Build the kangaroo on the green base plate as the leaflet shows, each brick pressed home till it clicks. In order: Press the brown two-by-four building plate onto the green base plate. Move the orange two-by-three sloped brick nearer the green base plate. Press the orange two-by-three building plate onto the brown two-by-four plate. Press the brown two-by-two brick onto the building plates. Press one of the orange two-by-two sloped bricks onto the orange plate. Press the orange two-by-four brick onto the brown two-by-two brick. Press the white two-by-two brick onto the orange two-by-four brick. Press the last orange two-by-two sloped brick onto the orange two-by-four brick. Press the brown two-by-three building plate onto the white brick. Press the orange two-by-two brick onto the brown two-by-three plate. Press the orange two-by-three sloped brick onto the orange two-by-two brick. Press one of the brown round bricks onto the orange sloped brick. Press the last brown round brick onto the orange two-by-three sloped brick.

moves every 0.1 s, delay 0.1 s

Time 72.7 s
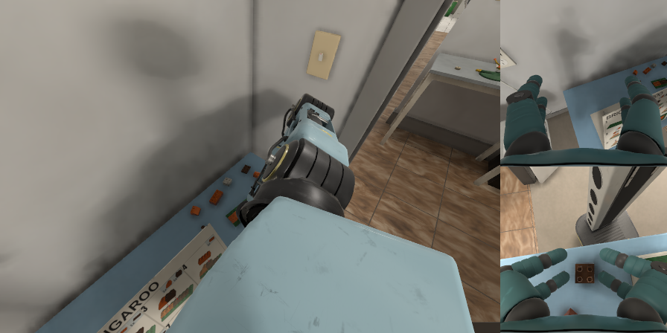C551 R522675285530589465424500435038t519473611i519527611m481527611r481473612e542576348 L395574212463558573589499546111t519566631i519434631m481434631r481566631e443608144 E433550

R501511499506501506500
R501515499
R501516500
R501514500
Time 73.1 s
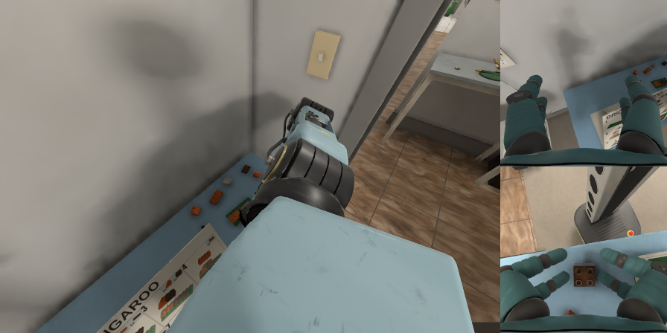C551 R522680285525592470424500435038t519473611i519527611m481527611r481473612e542578348 L394574212463558573589499546111t519566631i519434631m481434631r481566631e443608144 E433550

hold
hold
hold
hold
Rt500508498i500497498m500492498r500508498
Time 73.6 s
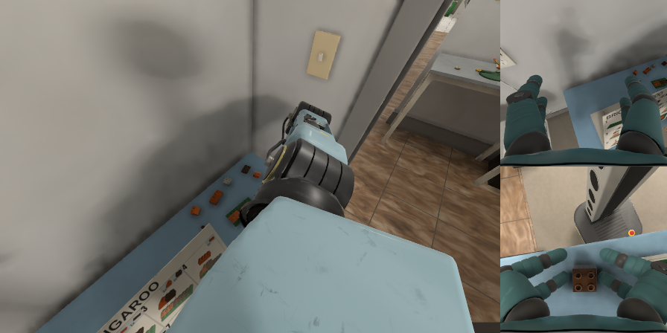C551 R522682285525592470424500436038t519473611i519527611m481527611r481473612e541580348 L394574212463558573589499546111t519566631i519434631m481434631r481566631e443608144 E433550

hold
Rt500502498i500497498m500498498r500507498
Rt500502499i500496499m500498498r500500498
Ri500495500
